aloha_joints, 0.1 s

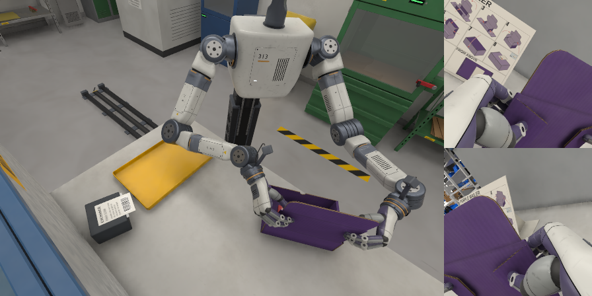R joints 32 28 -41 107 6 -46 113, 648 -58 1070, 49 79 -37, 85 -52 0, 4, tips 13 36 123, 20 56 125, 4 55 125, -12 56 121, -28 56 109. L joints 47 14 -11 57 83 -67 9, 708 96 1069, -19 -91 -38, -98 20 -1, 2, tips 14 -39 122, 20 -56 125, 4 -56 124, -12 -55 121, -27 -57 109. Torso joints 783. Base. Camera 889 -336 1663, -65 15 -74, 14 99 8
[0.826, 0.243, -0.195, 1.003, 1.443, -1.174, 0.153, 0.02, 0.014, -0.039, 0.122, 0.020, -0.056, 0.125, 0.004, -0.056, 0.124, -0.012, -0.055, 0.121, -0.027, -0.057, 0.109, 0.551, 0.496, -0.708, 1.866, 0.103, -0.809, 1.978, 0.05, 0.013, 0.036, 0.123, 0.020, 0.056, 0.125, 0.004, 0.055, 0.125, -0.012, 0.056, 0.121, -0.028, 0.056, 0.109, 0.783, 0.000, 0.000, 0.000]

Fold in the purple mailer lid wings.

[0.823, 0.236, -0.200, 1.010, 1.441, -1.171, 0.161, 0.00, 0.015, -0.042, 0.121, 0.021, -0.050, 0.123, 0.004, -0.054, 0.124, -0.012, -0.054, 0.120, -0.027, -0.056, 0.109, 0.554, 0.484, -0.711, 1.859, 0.096, -0.811, 1.980, 0.00, 0.015, 0.041, 0.122, 0.021, 0.053, 0.123, 0.004, 0.054, 0.124, -0.012, 0.055, 0.121, -0.027, 0.054, 0.109, 0.783, 0.000, 0.000, 0.000]
